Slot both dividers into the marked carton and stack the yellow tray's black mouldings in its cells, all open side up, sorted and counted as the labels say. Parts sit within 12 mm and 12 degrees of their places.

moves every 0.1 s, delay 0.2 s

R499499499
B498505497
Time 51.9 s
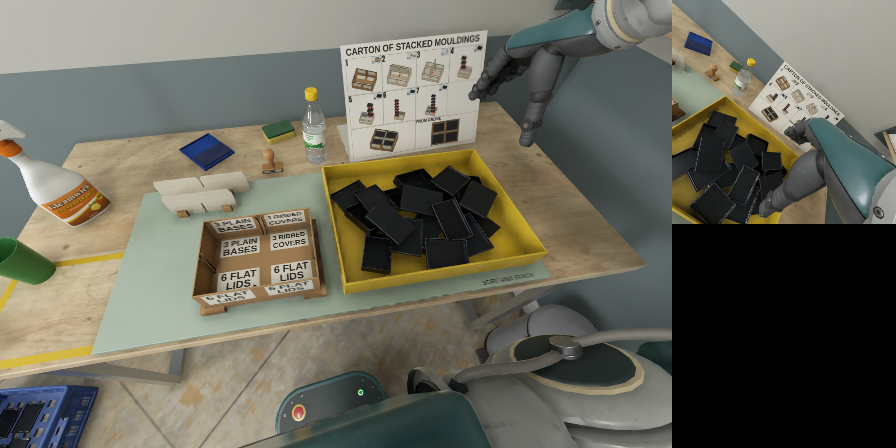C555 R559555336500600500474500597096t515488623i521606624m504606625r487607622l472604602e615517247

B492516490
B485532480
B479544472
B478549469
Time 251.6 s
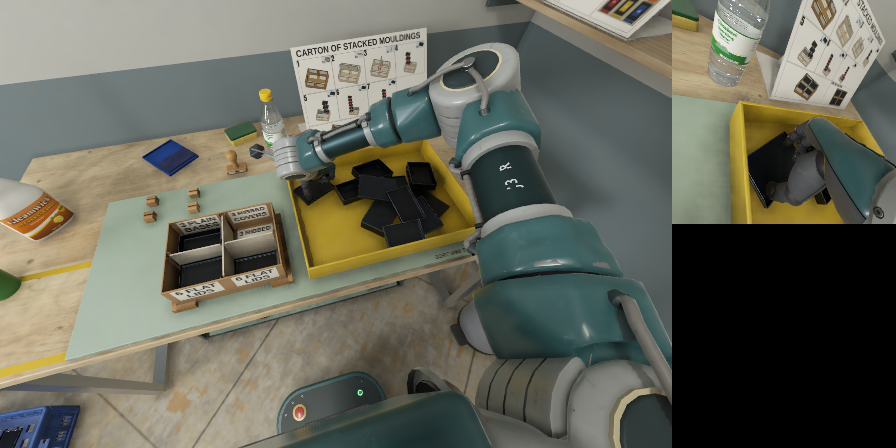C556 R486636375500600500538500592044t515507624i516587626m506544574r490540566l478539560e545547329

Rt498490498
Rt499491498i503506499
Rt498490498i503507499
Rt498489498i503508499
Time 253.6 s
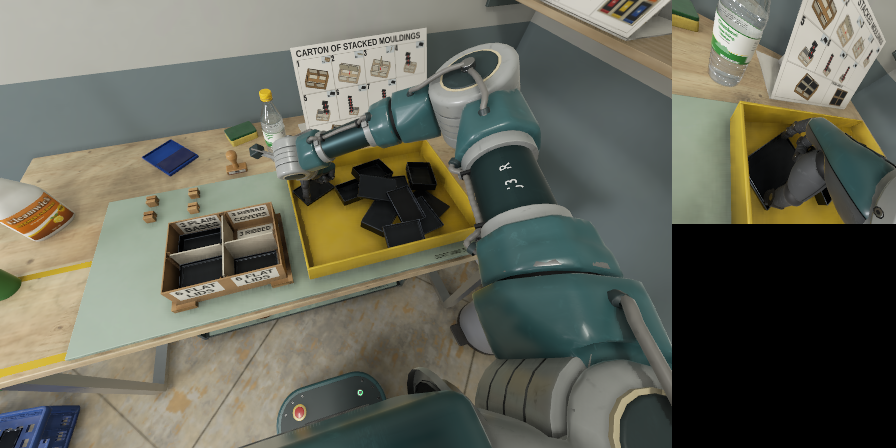C556 R486636375500600500538500592054t514500625i523595625m506544574r490540566l478539560e545547329

R500494499
R499494499
hold
hold
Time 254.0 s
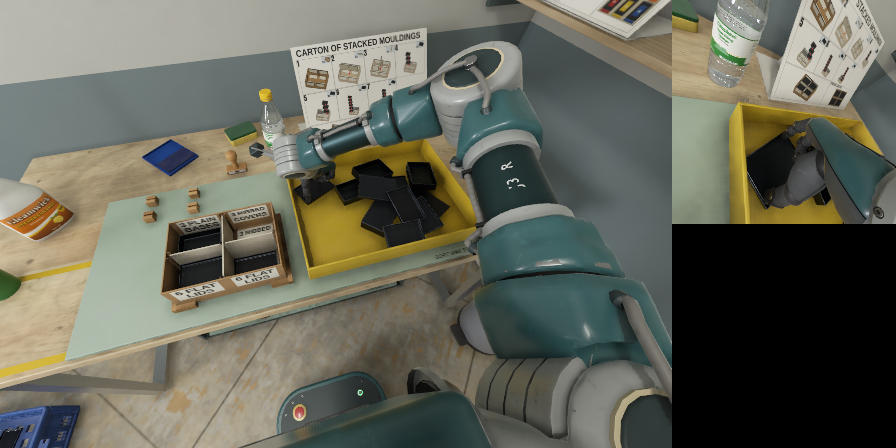C556 R486635375500600500538500592054t514501625i523596625m506544574r490540566l478539560e545546329

hold
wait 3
R500482499500494499500
R500466499500487499500
R500457499500477500500e527472493
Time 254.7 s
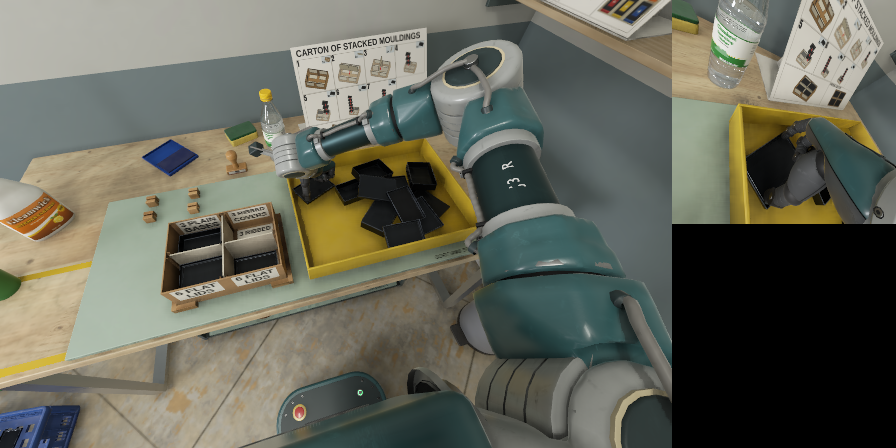C556 R486635374500600500538500592054t514501625i523596625m506544574r490540566l478539560e546545329

R500461498500470500500e531475491
R499464497500466499500e533478489
R497468494500465499500e531484489
R493475487499465499500e526488490
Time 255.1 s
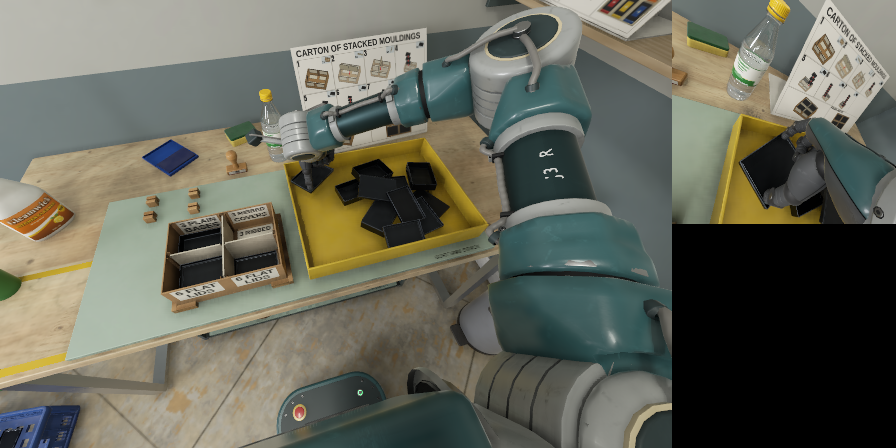C556 R486619374500600500505500600054t514501625i523596625m506544574r490540566l478539560e558535325

R489482481499465500500e522492491
R485491474499465500500e515497494
R483496470500465500500e511499496
R481500466500465500500e505500498
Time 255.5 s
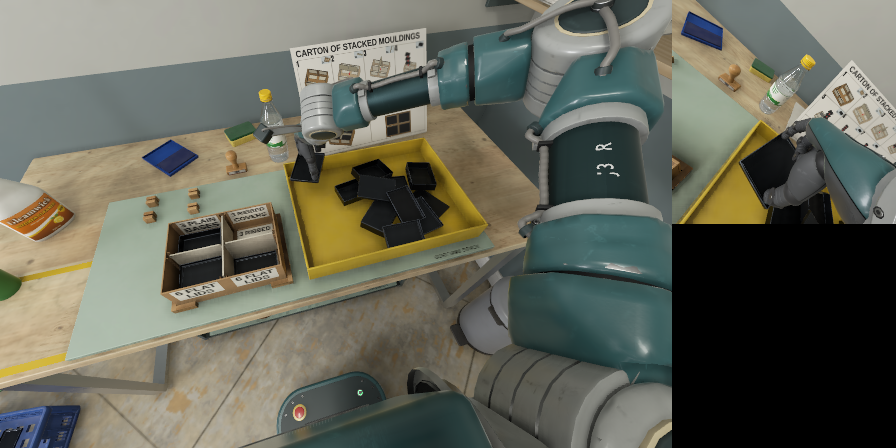C556 R483610369500600500457500590054t514501625i523596625m506544574r490540566l478539560e566530322

R481500466499465499500
R481501466499465499500
R480500466499465500500
R481501465499465500500
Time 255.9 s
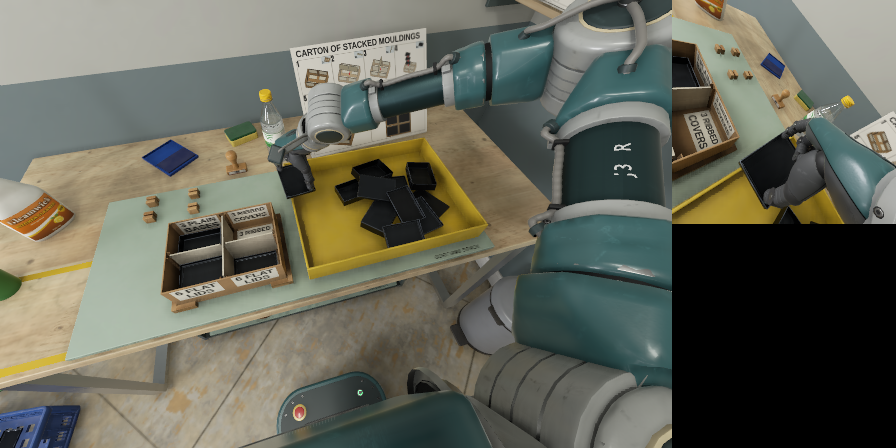C556 R475609356501600500420501560054t514501625i523596625m506544574r490540566l478539560e567530321

R481500465499465500500
R480501465499465500500
R480501465499465500500
R480501465499465499500
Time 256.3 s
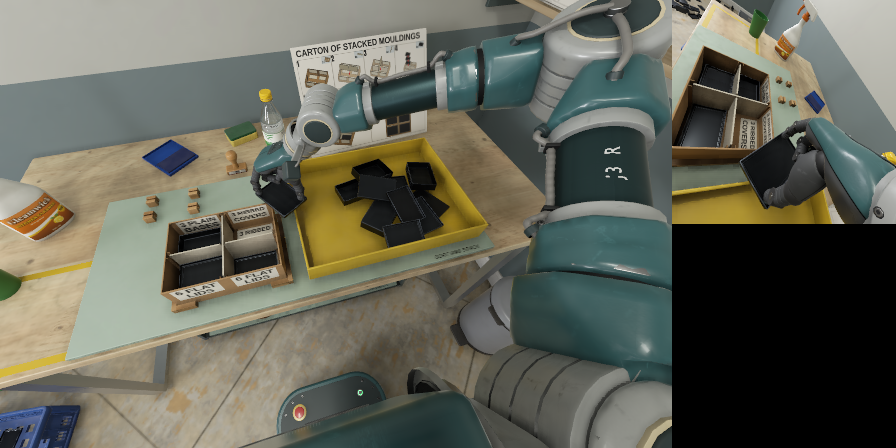C556 R468609343500600501401500515054t514501625i523596625m506544574r490540566l478539560e566536323

R480500465499465499500e478519509
R480501465499465500500e472518509
R480502466500465500500
R483508469500466500500
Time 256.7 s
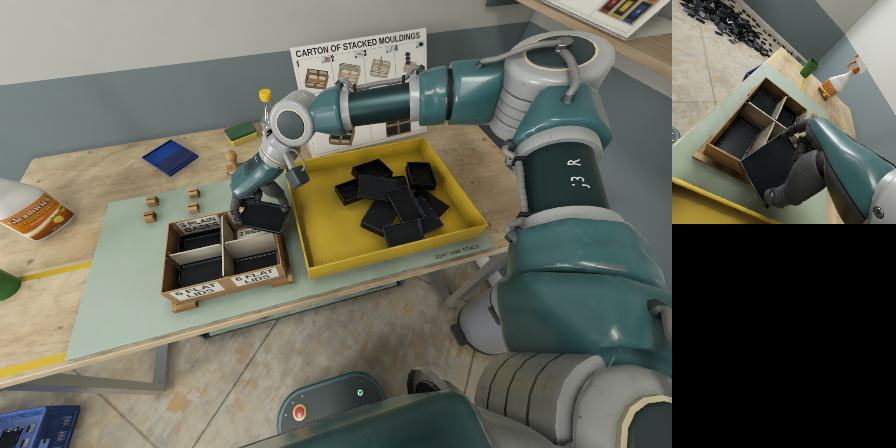C556 R460609330501600500406501467054t514501625i523596625m506544574r490540566l478539560e557544327

R486512475500469500500
R492510485499480500500
hold
R500500498
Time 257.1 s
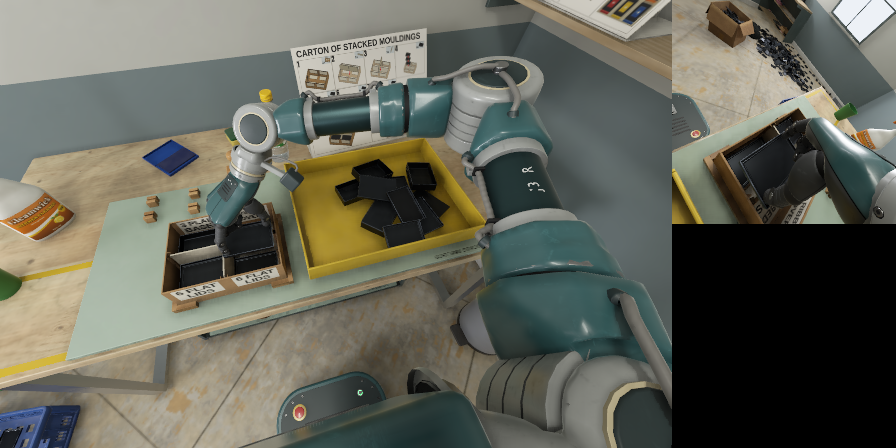C556 R454613319500600500429500429054t514501625i523596625m506544574r490540566l478539560e546552329

hold
hold
R501504495500505500500e504497500
R503509491500509500500
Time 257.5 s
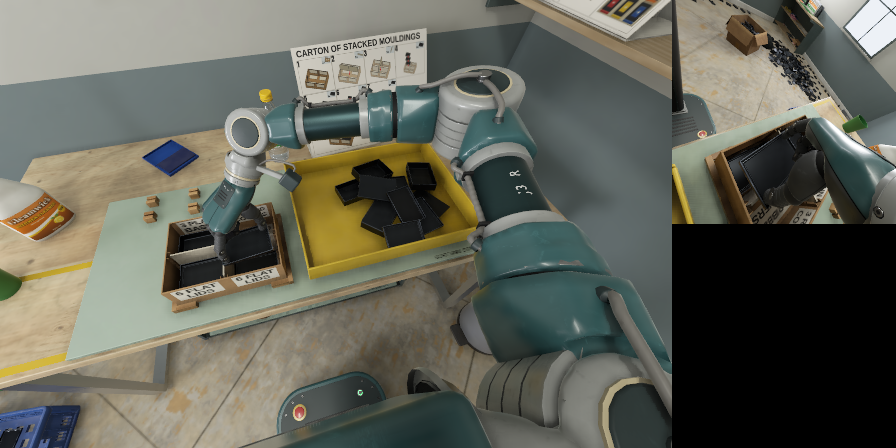C556 R454613318500600500431500427054t514501625i523596625m506544574r490540566l478539560e546552329

R503517491501508500500
R501523495
R499527499
R499529499e498515500
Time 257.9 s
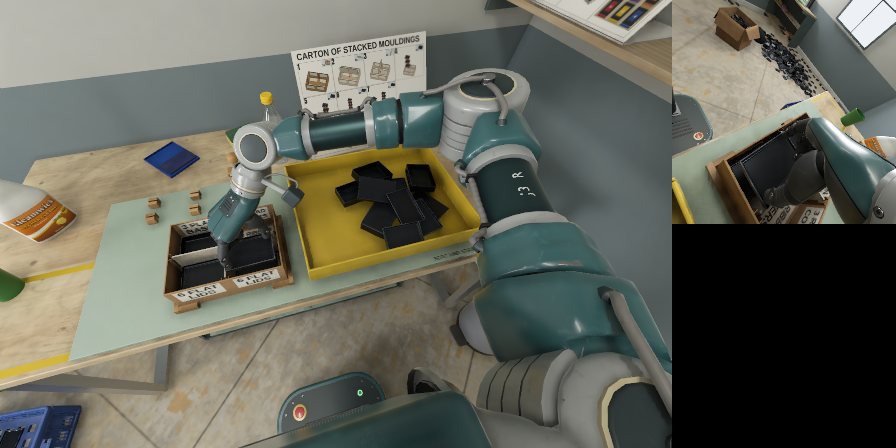C556 R455620316500600500425500434054t514501625i523596625m506544574r490540566l478539560e548555329

R500529499e496515500
R500526499e496513500
R500519498e499513499
R500512498e500510499
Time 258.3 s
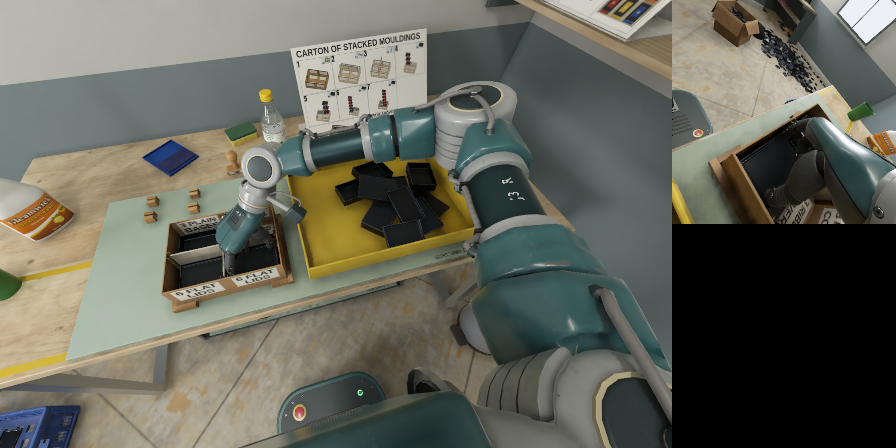C556 R455629316500600500425500434054t514501625i523596625m506544574r490540566l478539560e547558329

R500509500t500493499i499501500e498504500
Rt499493500i498501500e498502500
Rt500494500i498501500
Rt499492499i498502500
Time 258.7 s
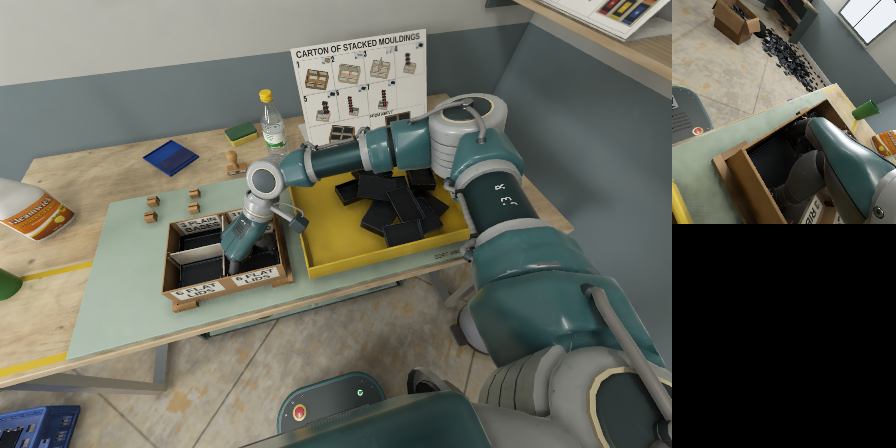C555 R455633316500600500425500434054t514500625i523595625m506544574r490540566l479539559e546560329

Rt499487497i499504500
Rt501499499i494494500
R500501501t501506499i494490499
R500500501
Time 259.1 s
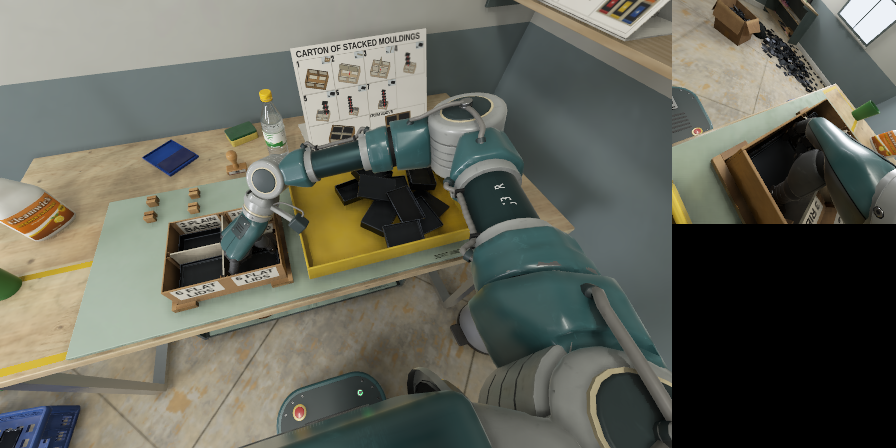C555 R455634316499600500425500434056t513497625i519592626m506544574r490540566l479539559e547561329

R500499501t501509499i499497499
R499495500t500502500i500499500
R499489500t501512500i501485499m500500499r500500499l500500499
R499475500499502500500t502525498i503472496m500500497r500500497l500500497
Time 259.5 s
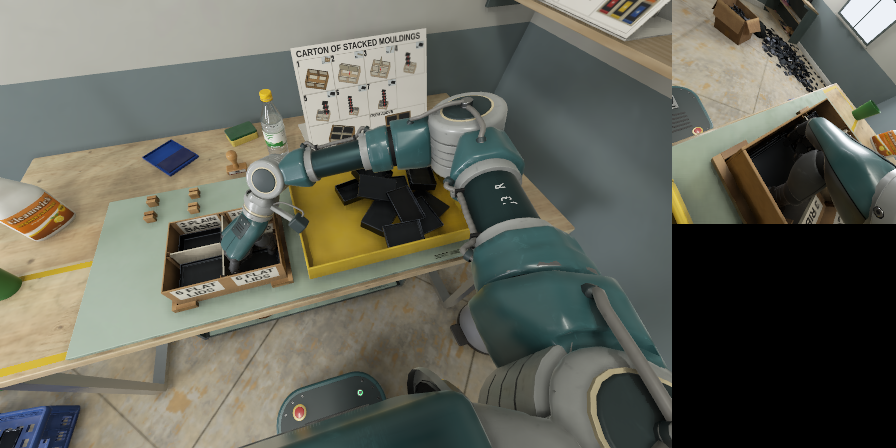C556 R455634316500600501425500434044t515506624i515585625m506544574r490540566l479539560e547560329

R499459500499505500500t502530496i503470494e507476501
R505450503499511500500t500495500i499513501m500500501r500500501l500500501e516468499
R514451509499519500500t499484501l500500502e528467495
R527463517499524500500e542472490
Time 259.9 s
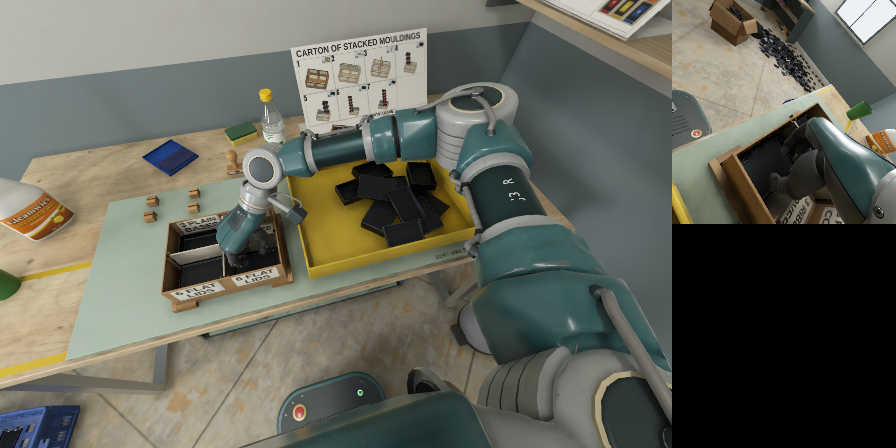C556 R455622316500600500422500437005t516530623i518557621m506544571r491540564l479539557e550551329

R539482525499524500500l500500501e550486486
R547493531499523500500e551494483
R550499533499522499500e551496480
R550500533499521499500e547498478
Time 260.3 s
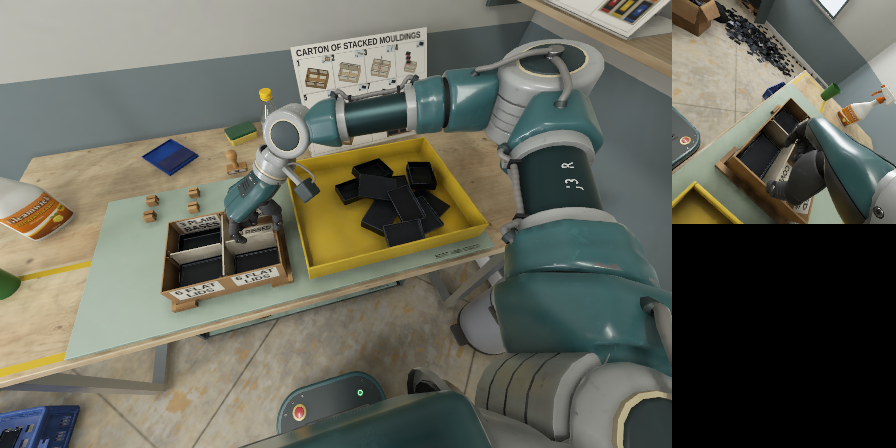C556 R467610324499600499407499464038t515511624i515583625m506544574r490540566l479539559e569544324

R549499533499521499500e542499477
R549499532499521499500
R550499532499522499500
R550499532499522499500
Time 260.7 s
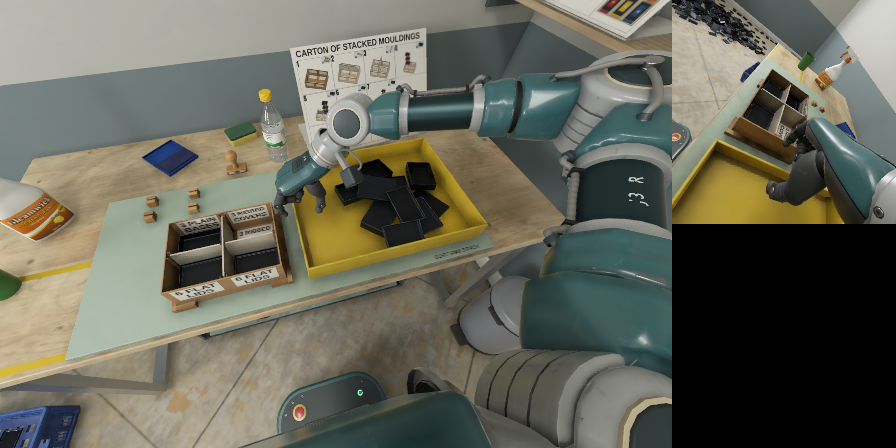C556 R489609339499600496400499498038t515510624i515583625m506544574r490540566l479539560e586543314

R550499533499522499500e527500477
R549499533499521498500
R549499532499521498500
R550500532499521498500
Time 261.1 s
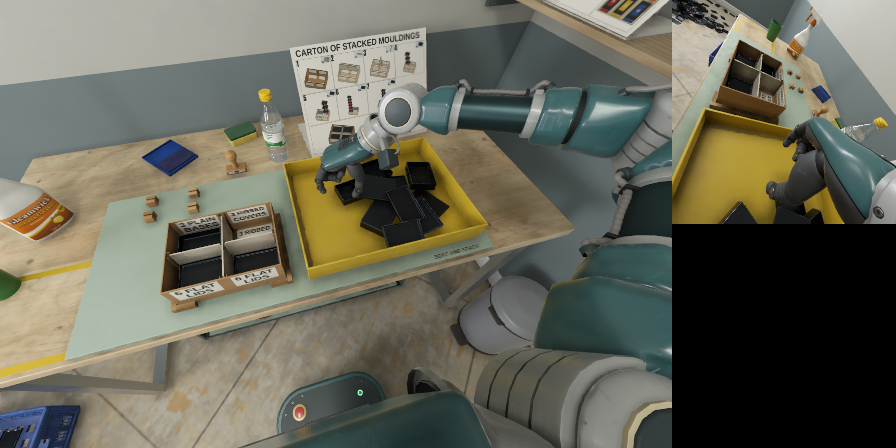C556 R507610351498600495403500524038t515510624i515583625m506544574r490540566l479539560e598544305

R550499532499522499500
R549499532499522499500e511500487
R549499532499522498500
R549498532499521498500
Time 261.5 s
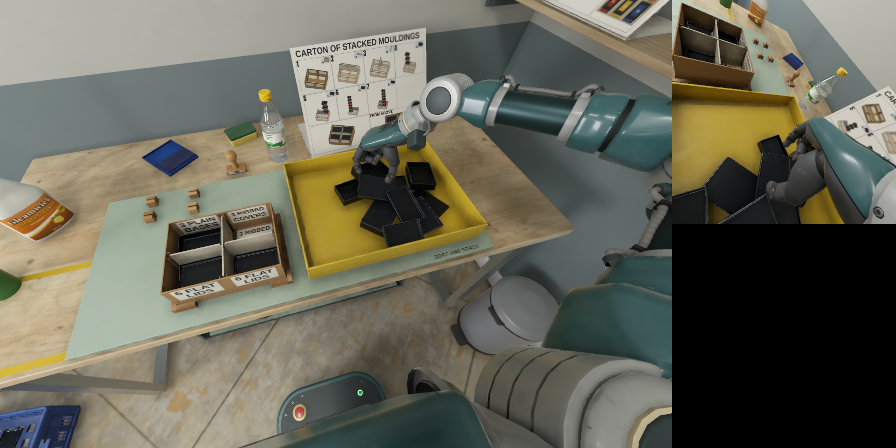C556 R527609364498600493415502552038t515510624i515583625m506544574r490540566l479539560e604546298

R549498532499521498500
R549500531499521498500
R547502531499521498500
R539511525500519498500e496500506
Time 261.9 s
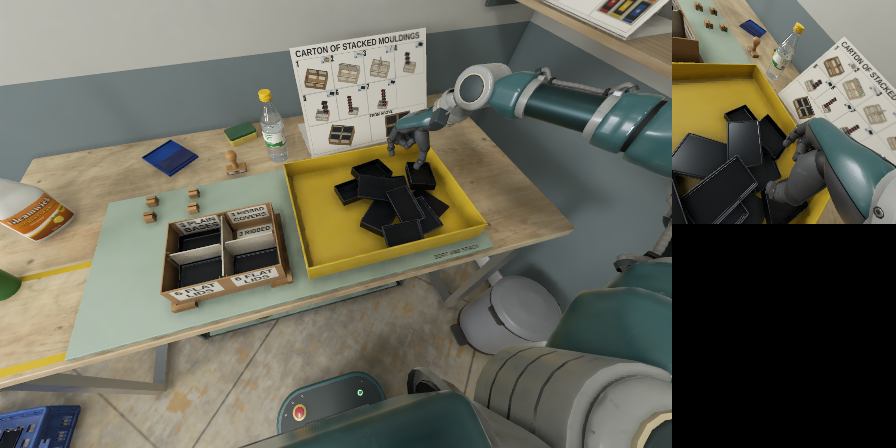C556 R547609377497600491434505575038t515510624i515583625m506544574r490540566l479539560e606546296

R525523516500516498500
R512526507500511498500
hold
R499504499
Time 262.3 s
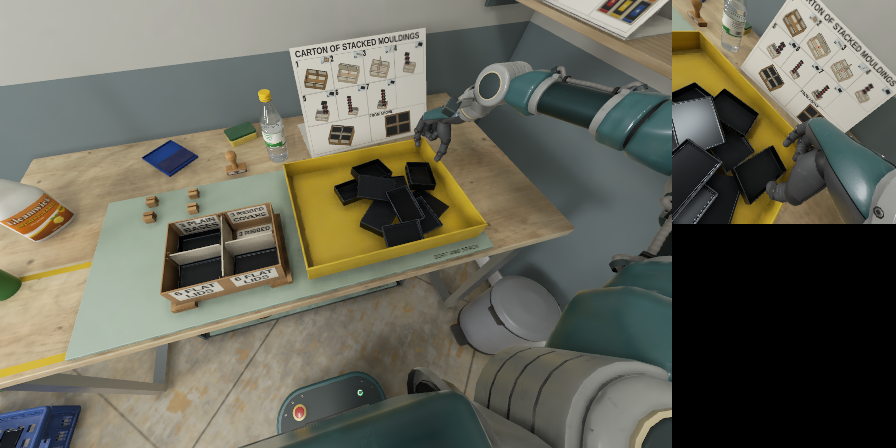C556 R562617387497599490456508589038t515510624i515583625m506544574r490540566l479539560e604547297

hold
R499499498
hold
hold
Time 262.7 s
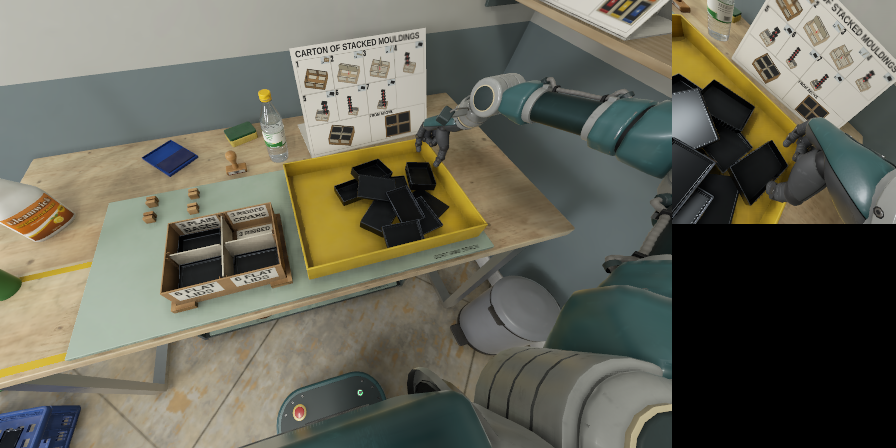C556 R562618387498599490457508590038t515510624i515583625m506544574r490540566l479539560e604547298

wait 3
R498509497
R497519496501501500500
R496527495
R497526496
R498525496
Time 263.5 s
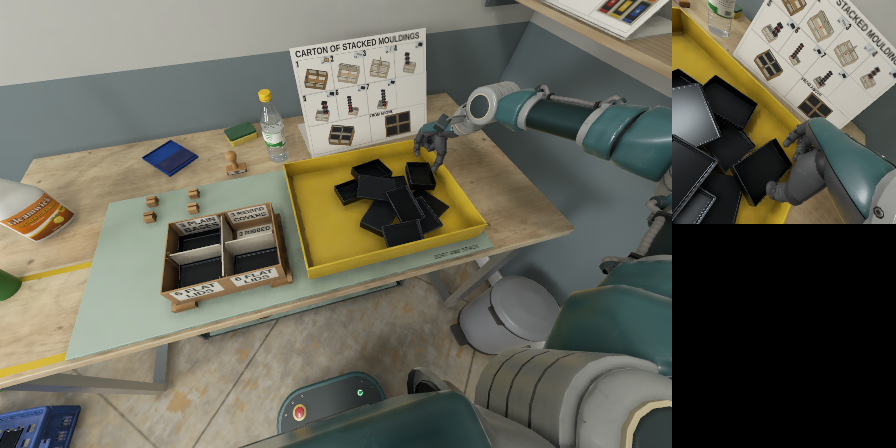C556 R561626386498600491457507590038t515510624i515583625m506544574r490540566l479539560e604549298

R498522496
R498516497e496504504
R499510497e497502504
Re498499502
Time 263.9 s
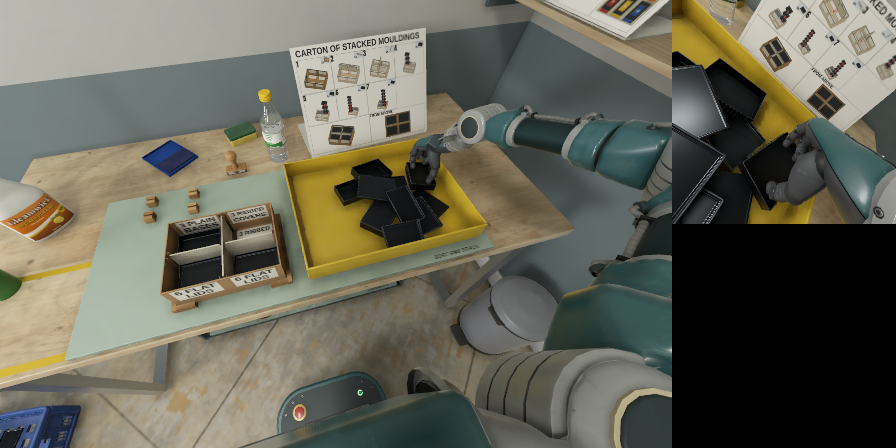C556 R561634385498600491458508590038t515510624i515583625m506544574r490540566l479539560e603551300

hold
R499500499
hold
hold
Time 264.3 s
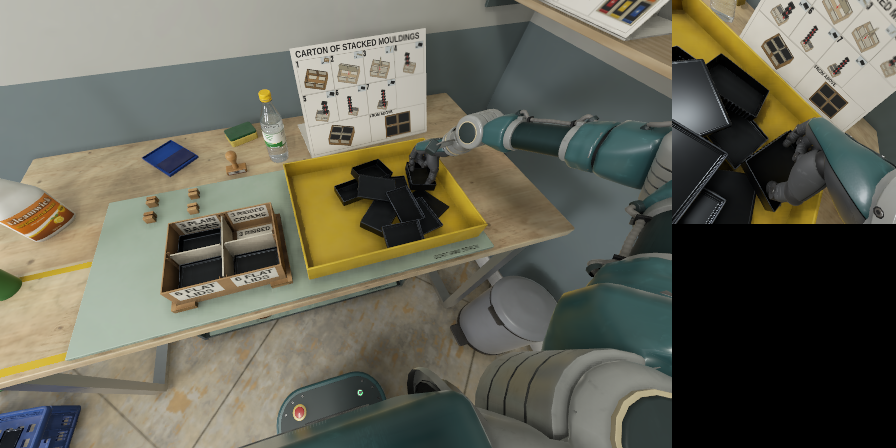C556 R561635385498600491458507590039t515510624i515584625m506544574r490540566l479539560e602551300

Rt498488500i499506500
Ri499511499
Ri498511499
Rt498491499i499511498
Rt498492499i499511498
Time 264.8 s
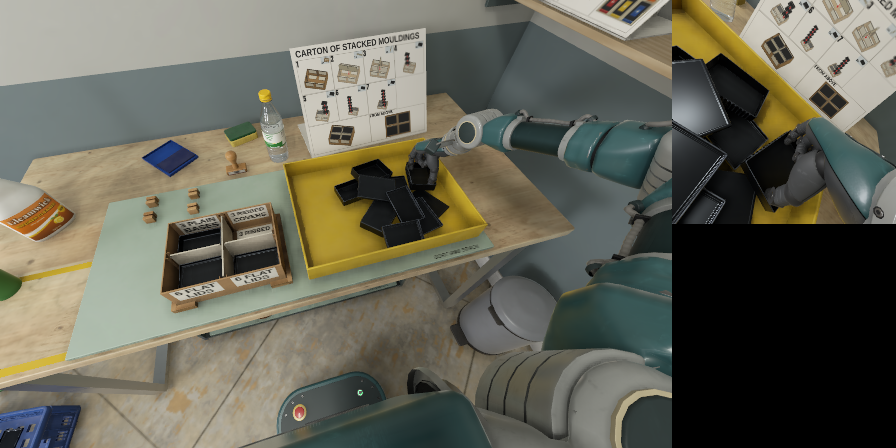C556 R561635385498600491458507590052t513501625i514591625m506544574r490540566l479539560e602551300

Rt498492499i499511498
Rt498490499
Rt498487498i500511498
Rt499482495i501511498
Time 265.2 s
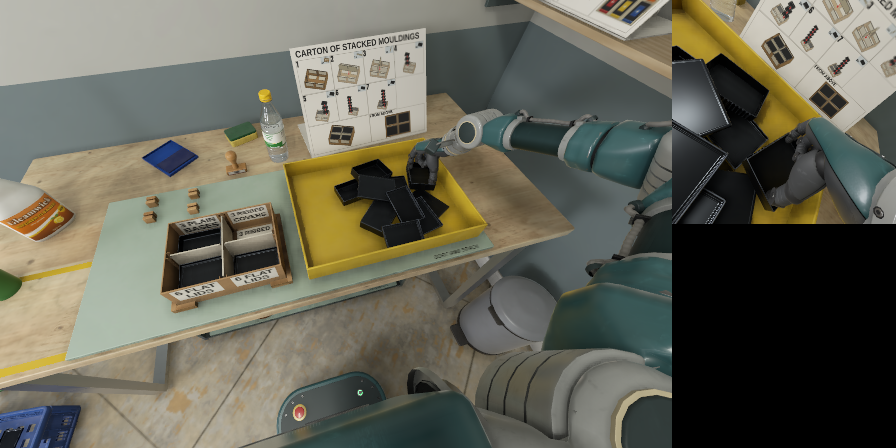C556 R561635385498600491458507590053t511501625i513594625m506544574r490540566l479539560e602551300

hold
hold
hold
hold
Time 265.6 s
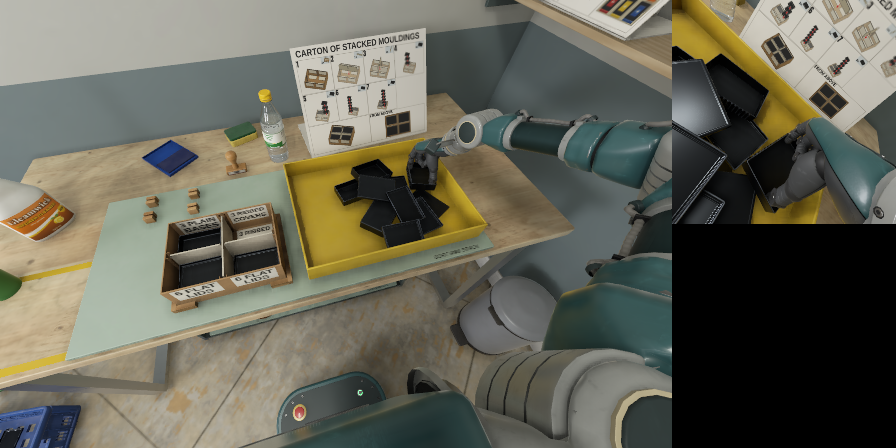C556 R561635385497600491458507590054t510499625i514592625m506544574r490540566l479539560e602551300

R499493498
R499483498500499500500
R499466499501495501500
R499453499501489501500
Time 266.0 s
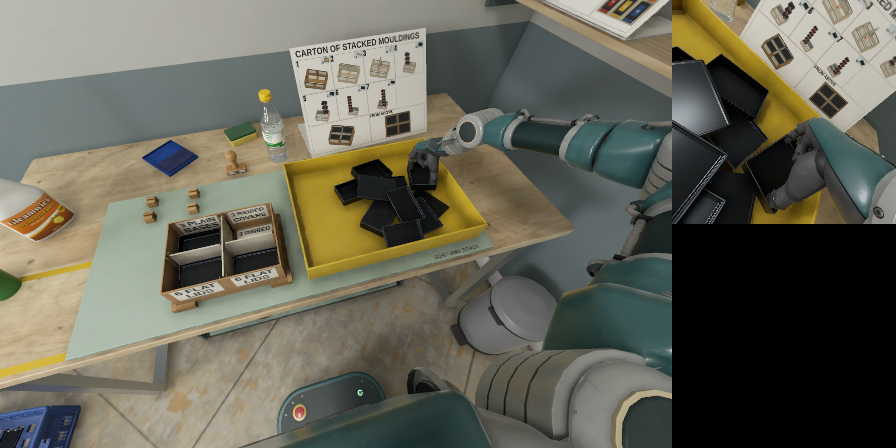C556 R561633385498600491457507590055t510498625i514592626m506544574r490540566l479539560e603550299

R496446497501483501500
R490447494501479501500
R474461488501476501500
R459477481501475502500e494493507
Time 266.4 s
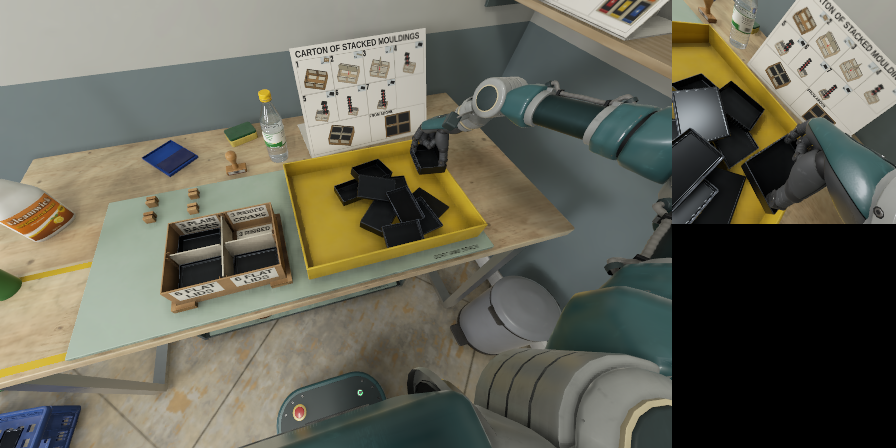C556 R560613384498600492439505579055t510498625i514592626m506544574r490540566l479539560e606548296

R449492476501475501500
R448497475501477501500
R448500475501478501500
R448500475501479502500
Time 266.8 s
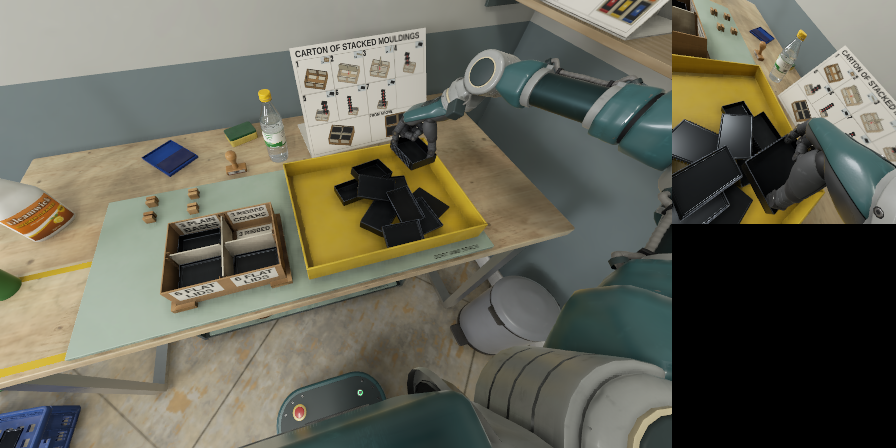C556 R542607376499600494416502555055t510498625i514592626m506544574r490540566l479539560e603546299

R447500475501478501500e484500517
R447500475500478501500e481499519
R447499475501478501500e478497520
R448500474501479501500
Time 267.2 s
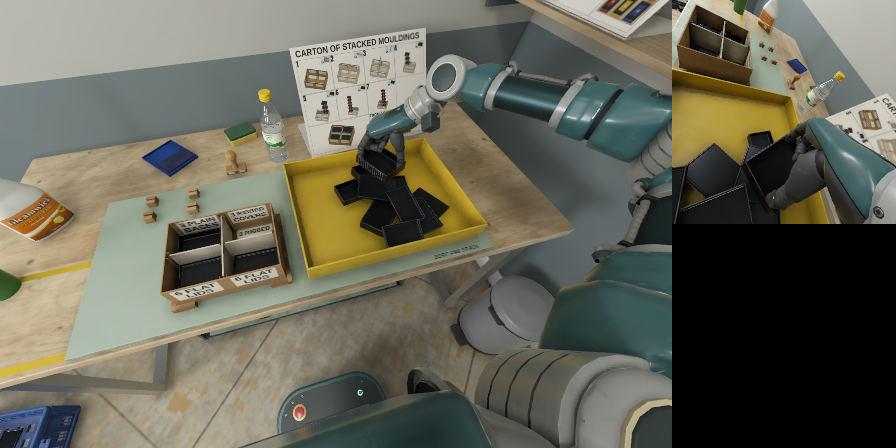C556 R521607367499600495404501527055t510498625i514592626m506544574r490540566l479539560e597546306

R448500475501479501500
R448500475501478501500
R447500475501478501500e466500523
R447499474501478501500
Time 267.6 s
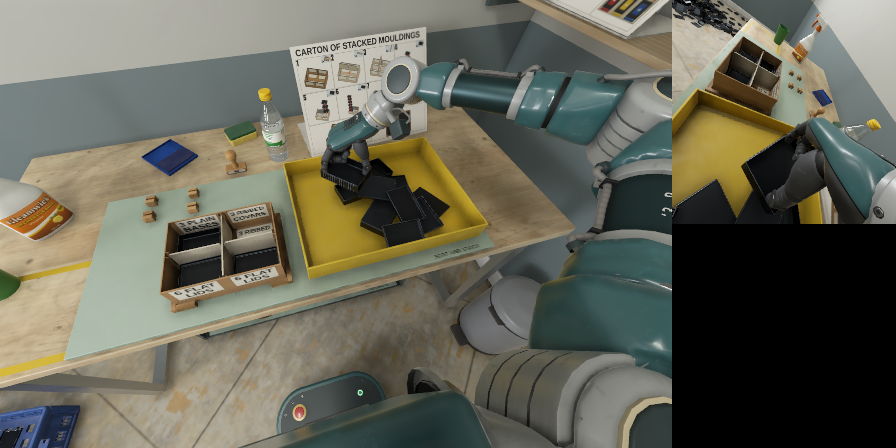C556 R500607358499600497400499497055t510498625i514592626m506544574r490540566l479539560e587546314

R448499475501479500500
R448500474501479500500
R448500475501479500500e455504518
R448500475501478501500e449503517
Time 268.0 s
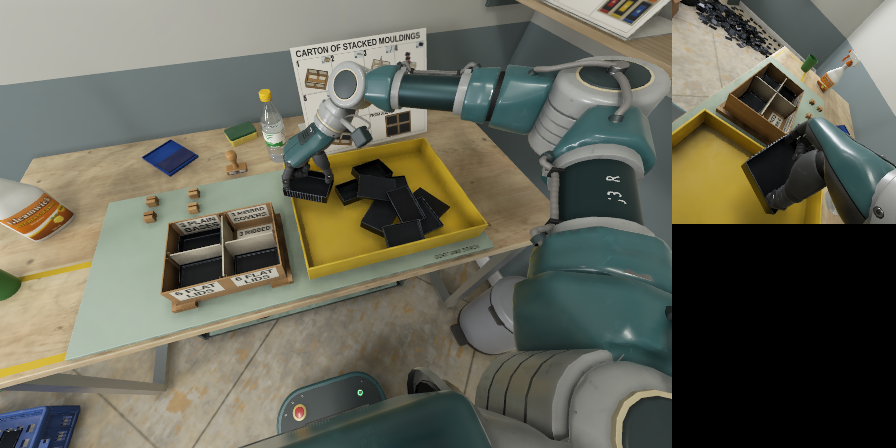C556 R477607347500600498407499463055t510498625i514592626m506544574r490540566l479539560e571546323

R448500475501478500500e446502514
R449501475501479500500e445507511
R455507477501480500500e449510507
R464513481501483500500e455513504
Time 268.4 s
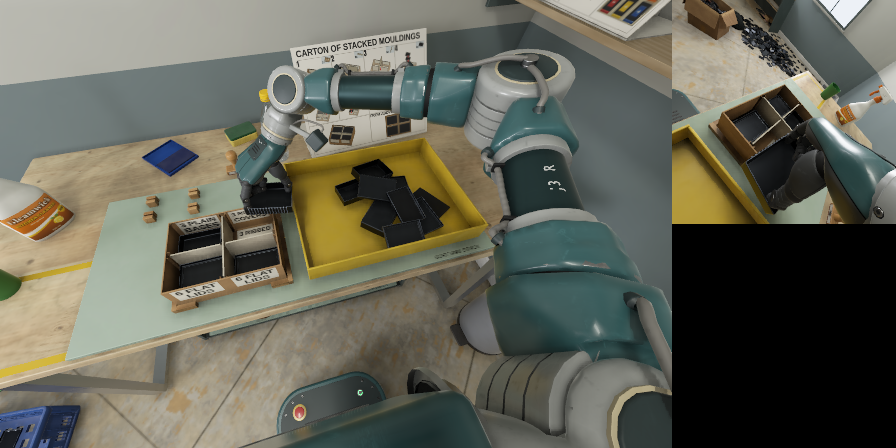C556 R459608339500600500420500440055t510498625i514592626m506544574r490540566l479539560e550548328

R479510488500489500500e473508501
R491503495e489504500
hold
hold
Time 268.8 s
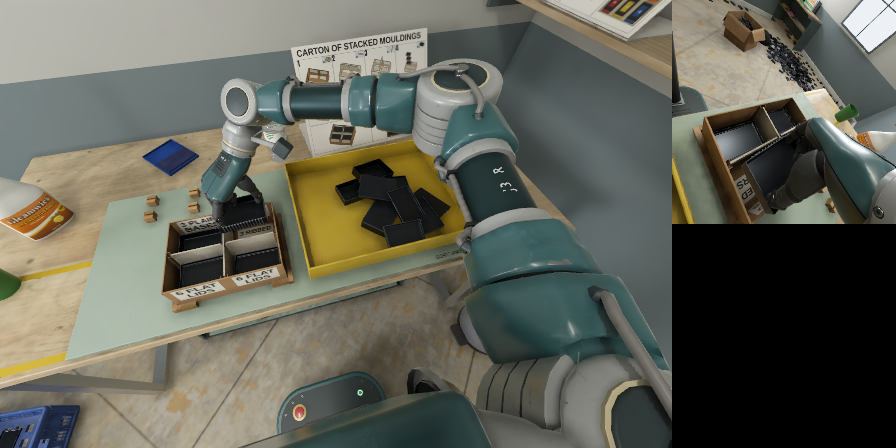C556 R450611334500600500431500428055t510498625i514592626m506544574r490540566l479539560e539550329

hold
R499500499
hold
R500501500
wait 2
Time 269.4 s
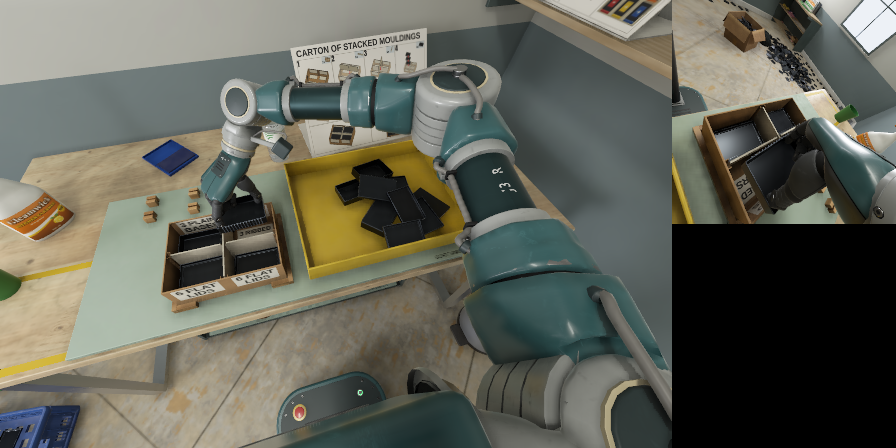C556 R450611334500600500431500428055t510498625i514592626m506544574r490540566l479539560e539551329

hold
R500507497498502499500
R500514495496504498500
R501522495
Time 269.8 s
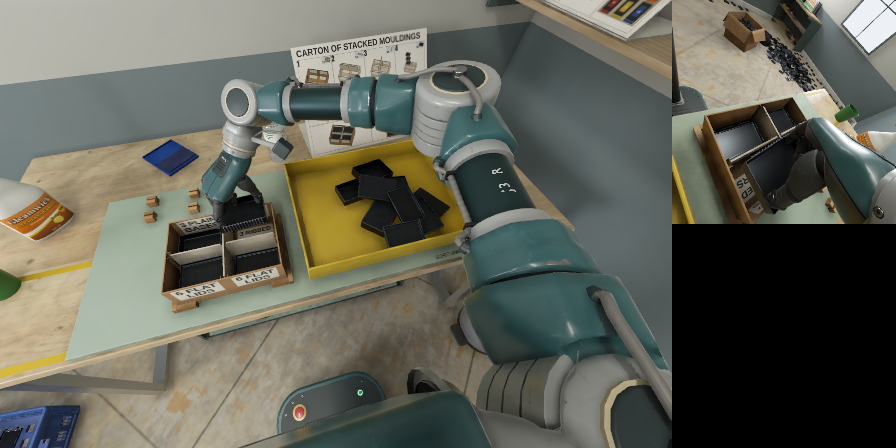C556 R450612334501600499430500428055t510498625i514592626m506544574r490540566l479539560e539551329

R500524497
R500529498e497516499
R499531499e494516499
R499533499500500500500e495518498
